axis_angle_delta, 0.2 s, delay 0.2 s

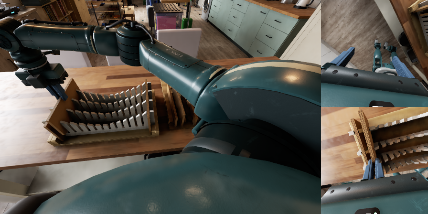R 578 -42 144, 0 0 -100, -63 -77 0, 7. L 318 243 295, 0 0 -100, 0 -100 0, 110. Base. Head -46 49. Camera 84 -56 469, 46 -47 -75, -72 -70 0

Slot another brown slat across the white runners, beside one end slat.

right position: -0.1 0.0 -2.6; gripper: 0.0
left position: 0.0 0.0 0.0
base: 0.0 0.0 0.0
